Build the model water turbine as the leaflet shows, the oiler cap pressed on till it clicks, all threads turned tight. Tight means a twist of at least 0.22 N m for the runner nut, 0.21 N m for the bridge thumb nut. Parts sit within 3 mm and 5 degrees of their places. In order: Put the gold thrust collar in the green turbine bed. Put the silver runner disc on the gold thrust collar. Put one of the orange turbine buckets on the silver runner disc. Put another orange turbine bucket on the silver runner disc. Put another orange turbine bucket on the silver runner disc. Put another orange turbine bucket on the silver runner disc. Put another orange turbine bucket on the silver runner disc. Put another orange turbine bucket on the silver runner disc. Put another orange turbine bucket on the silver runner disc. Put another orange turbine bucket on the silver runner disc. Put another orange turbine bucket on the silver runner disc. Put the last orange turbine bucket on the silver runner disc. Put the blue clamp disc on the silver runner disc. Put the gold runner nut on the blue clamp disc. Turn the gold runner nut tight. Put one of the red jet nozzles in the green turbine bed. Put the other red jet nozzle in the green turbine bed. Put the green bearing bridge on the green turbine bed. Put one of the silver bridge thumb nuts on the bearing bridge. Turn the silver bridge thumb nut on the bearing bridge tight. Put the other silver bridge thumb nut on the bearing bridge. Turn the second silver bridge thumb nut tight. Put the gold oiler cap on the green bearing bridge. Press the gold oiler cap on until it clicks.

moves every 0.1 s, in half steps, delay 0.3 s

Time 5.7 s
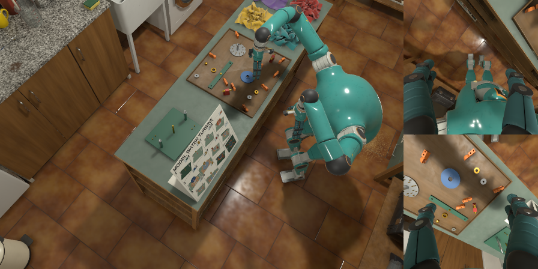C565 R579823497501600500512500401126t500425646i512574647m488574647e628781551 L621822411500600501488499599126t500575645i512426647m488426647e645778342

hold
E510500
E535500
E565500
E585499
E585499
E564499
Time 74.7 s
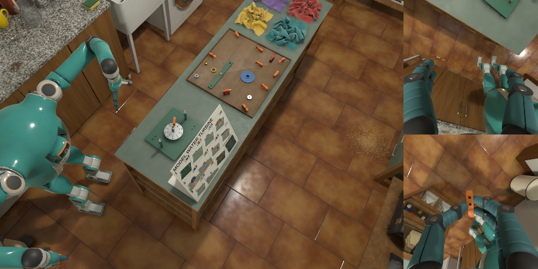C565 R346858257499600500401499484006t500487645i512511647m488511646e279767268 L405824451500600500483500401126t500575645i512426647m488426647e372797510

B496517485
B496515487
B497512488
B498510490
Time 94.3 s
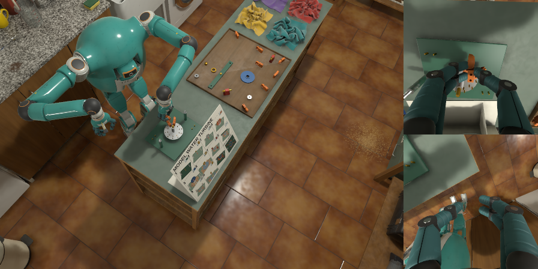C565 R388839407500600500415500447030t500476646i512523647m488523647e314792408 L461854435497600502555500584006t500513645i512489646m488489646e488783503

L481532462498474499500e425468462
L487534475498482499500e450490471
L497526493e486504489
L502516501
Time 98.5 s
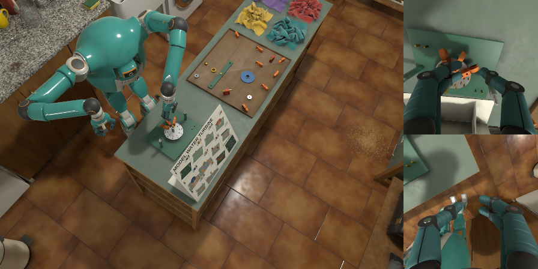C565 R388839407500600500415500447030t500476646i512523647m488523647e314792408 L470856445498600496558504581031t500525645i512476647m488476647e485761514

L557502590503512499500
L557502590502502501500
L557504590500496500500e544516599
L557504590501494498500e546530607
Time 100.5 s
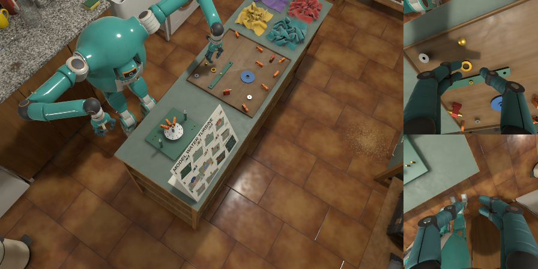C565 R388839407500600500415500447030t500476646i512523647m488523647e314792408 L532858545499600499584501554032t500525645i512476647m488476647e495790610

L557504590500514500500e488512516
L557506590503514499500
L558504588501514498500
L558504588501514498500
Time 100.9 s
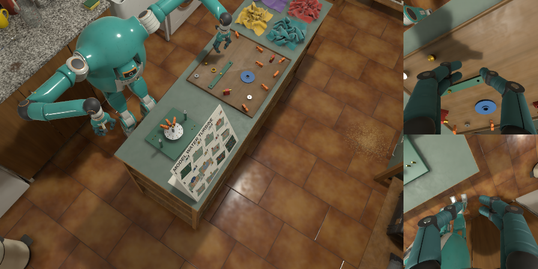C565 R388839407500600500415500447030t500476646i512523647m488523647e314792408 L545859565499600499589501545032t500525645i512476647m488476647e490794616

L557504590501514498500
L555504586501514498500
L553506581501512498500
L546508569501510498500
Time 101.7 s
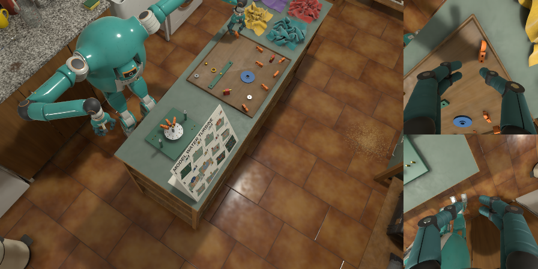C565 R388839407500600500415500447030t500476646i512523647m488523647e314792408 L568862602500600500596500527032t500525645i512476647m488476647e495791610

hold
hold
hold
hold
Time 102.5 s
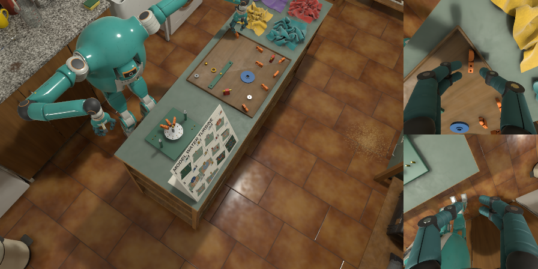C565 R388839407500600500415500447030t500476646i512523647m488523647e314792408 L571865606500600501597499525031t500525645i512476647m488476647e497790607

L499526502t500495500i500506500m500505500
L500516500t500495500i500506500m500505500
L500508500t500495500i500506500m500506500
L500504500t500495500i500506500m500506500
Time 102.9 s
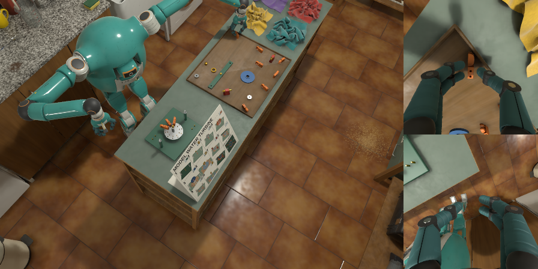C565 R388839407500600500415500447030t500476646i512523647m488523647e314792408 L571872606500600501597500524018t500518645i512483647m488482647e499790605

Lt500499500i500503500m500506500
Lt500496498i500503498m500503498
Lt500490495i500508496m500507496
Lt500484493i500512495m500510495
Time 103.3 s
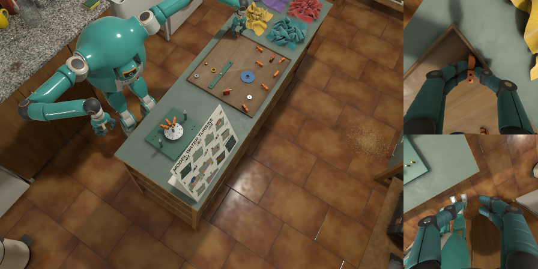C565 R388839407500600500415500447030t500476646i512523647m488523647e314792408 L571873606500600501597499524009t500514646i512488647m488487647e500790604

L500498500t500484493i500512495m500511495
L498478496500502500500
L493458489500508500500
L477454462500528500500
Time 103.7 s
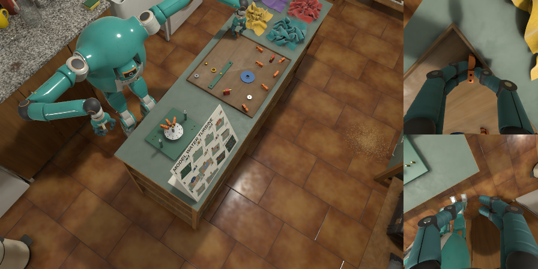C565 R388839407500600500415500447030t500476646i512523647m488523647e314792408 L571873606500600501597499524007t500513645i512489647m488488646e500790604

L459458434500548500500e465498542
L448468418500560500500e469498535
L443482410500566500500e477502526
L443488403499568502500e486504515
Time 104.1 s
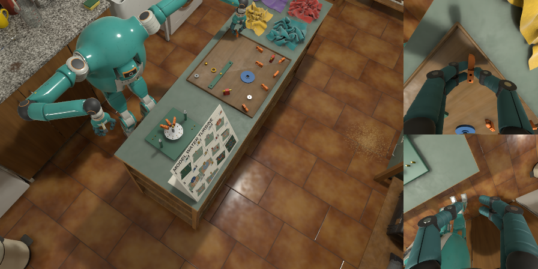C565 R388839407500600500415500447030t500476646i512523647m488523647e314792408 L567865600501600500600499510006t500513645i512489647m488488646e494790612

L444488406499568502500
L441490406501568503500
L441488406501568503500
L444490406499568502500
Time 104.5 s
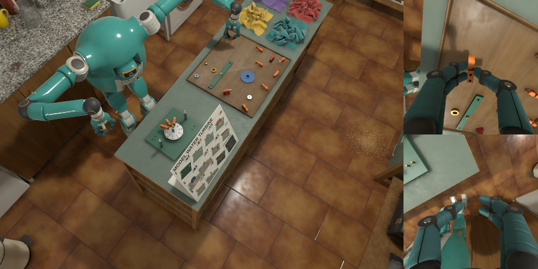C565 R388839407500600500415500447030t500476646i512523647m488523647e314792408 L555861580501600501592500461006t500513645i512489647m488488646e490791616

L444490406499568502500
L442488407499568502500
L442488407501566503500
L442490407502566501500
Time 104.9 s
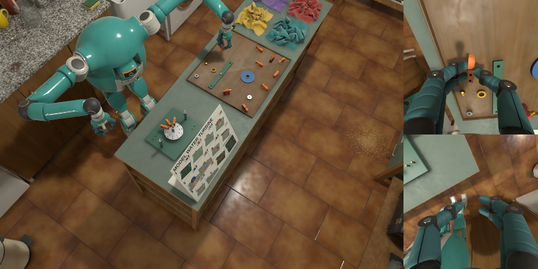C565 R388839407500600500415500447030t500476646i512523647m488523647e314792408 L542859559501600501560500420006t500513645i512489647m488488646e493789612

L442490407500566500500
L442490407499566502500
L444488406499568502500e531478435
L444488406499568502500e529472428
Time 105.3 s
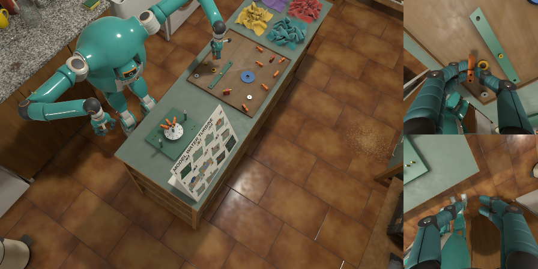C565 R388839407500600500415500447030t500476646i512523647m488523647e314792408 L530856538501600502513502401006t500513645i512489647m488488646e499786603

L444488406500568500500
L442490407500568500500
L444488408500566500500
L444490408500566500500
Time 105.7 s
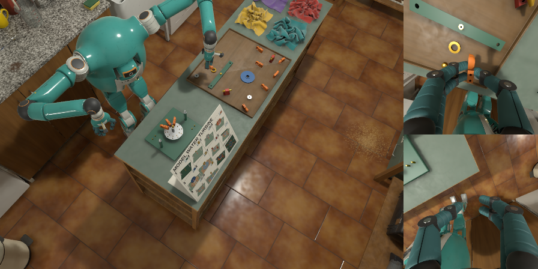C565 R388839407500600500415500447030t500476646i512523647m488523647e314792408 L517854517501600502461502408006t500513645i512489647m488488646e506781586

L444490406500566500500e507478403
L444488406499568502500
L444488406500568500500
L442490407500566500500
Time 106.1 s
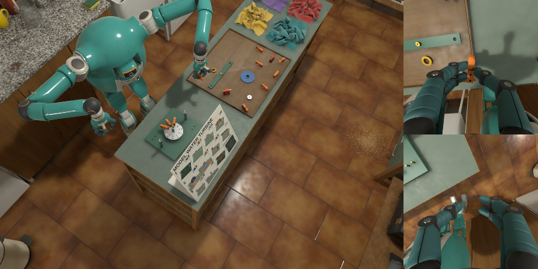C565 R388839407500600500415500447030t500476646i512523647m488523647e314792408 L505852497502600502421503439006t500513645i512489647m488488646e509777566

L442488407500566500500e482492404
L442488407500568500500
L444490408498568499500
L444490406497568501500
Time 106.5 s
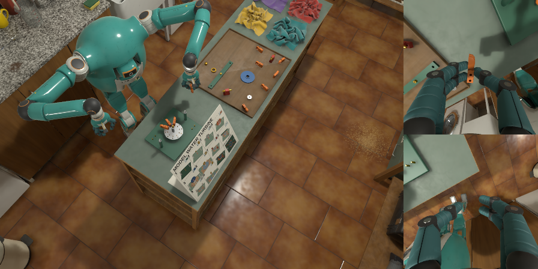C565 R388839407500600500415500447030t500476646i512523647m488523647e314792408 L492849476503600501401503486006t500513645i512489647m488488646e507775543

L444492406499568502500
L444498408500566500500e457514414
L444504406498568499500e448516410
L442504405498568499500e443522414
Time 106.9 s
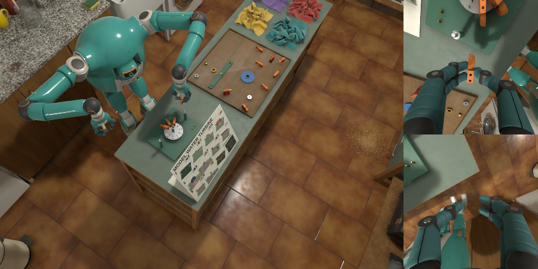C565 R388839407500600500415500447030t500476646i512523647m488523647e314792408 L479847455503600499407503537006t500513645i512489647m488488646e501778522

L442508407497568501500e439530417
L446514409497566501500
L451526420498560499500
L467546447498540499500
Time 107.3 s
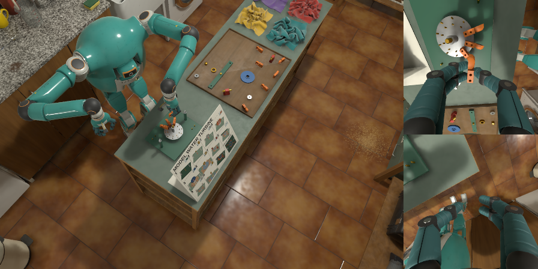C565 R388839407500600500415500447030t500476646i512523647m488523647e314792408 L467847434502600498438503578006t500513645i512489647m488488646e488783503

L487556475497518501500
L498550492
L501534498
L500516500
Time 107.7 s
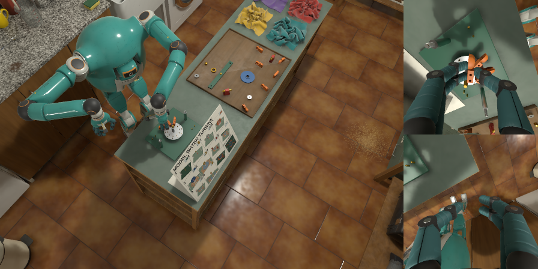C565 R388839407500600500415500447030t500476646i512523647m488523647e314792408 L458855419501600497470503595006t500513645i512489647m488488646e478791492

hold
hold
hold
hold
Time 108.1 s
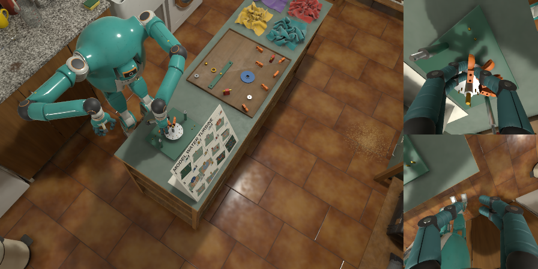C565 R388839407500600500415500447030t500476646i512523647m488523647e314792408 L458861419501600496471504596006t500513645i512489647m488488646e478794492

L500506500500502500500
L502512501500504500500
L502514501
L503514499
L500516500
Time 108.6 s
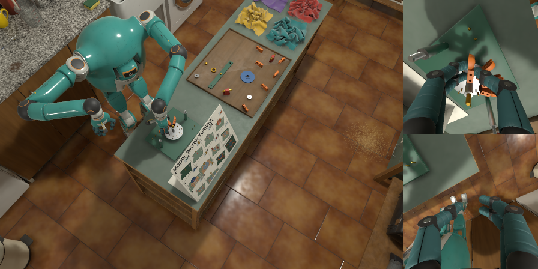C565 R388839407500600500415500447030t500476646i512523647m488523647e314792408 L458862419501600496472504596006t500513645i512489647m488488646e479795492

L500516500i500513494m500511496
L500512500
hold
hold
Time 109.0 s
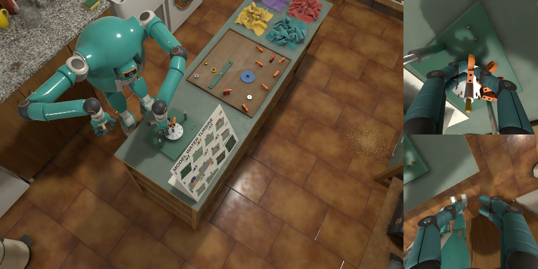C565 R388839407500600500415500447030t500476646i512523647m488523647e314792408 L458866419501600496473504596006t500513645i512489647m488488646e479796492

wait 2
L500500500t500492497i500506498m500506498
Lt500501500i500501500m500501500
L500498500t500502500i500499500m500499500
L500496500t500503500i500497500m500497500
L500488500
L500478500
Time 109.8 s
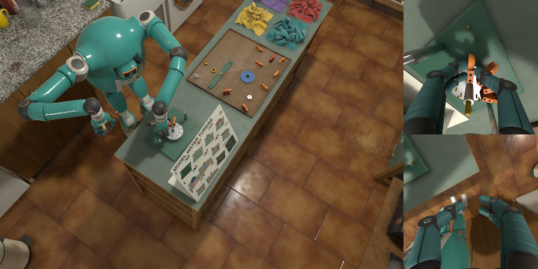C565 R388839407500600500415500447030t500476646i512523647m488523647e314792408 L458866419501600496473504596009t500515645i512488647m488488647e479796492

L500474500i500498500m500498500
L500478500i500498500
L500488500
Lt500501500
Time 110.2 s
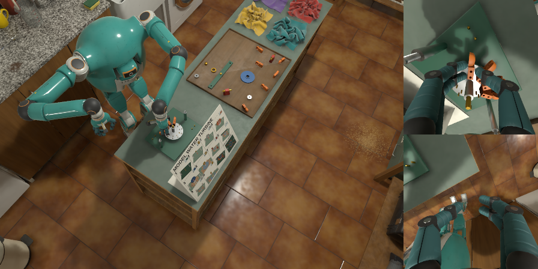C565 R388839407500600500415500447030t500476646i512523647m488523647e314792408 L458862419501600496473504596014t500516645i512486647m488485647e479795492

L500500500
hold
L500496500
L502478504
L507458511500496500500
L522446537500488500500
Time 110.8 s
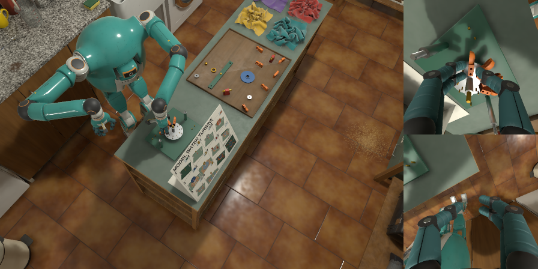C565 R388839407500600500415500447030t500476646i512523647m488523647e314792408 L458860419501600496473504596016t500517645i512484647m488484647e479794492

L538442564502482501500e552448556
L548456585502476501500
L552474594502472501500
L555484596502472501500
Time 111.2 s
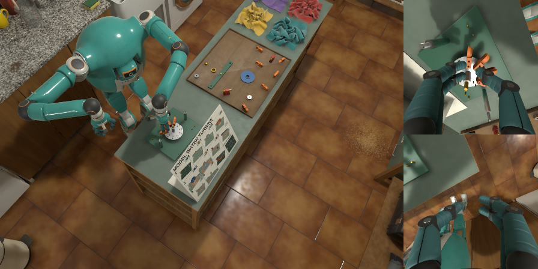C565 R388839407500600500415500447030t500476646i512523647m488523647e314792408 L461851424501600496467504594016t500517645i512484647m488484647e486785500

L556490594502472501500
L557494597503472499500
L555496596503472499500e543486598
L555498596502472501500e534486597
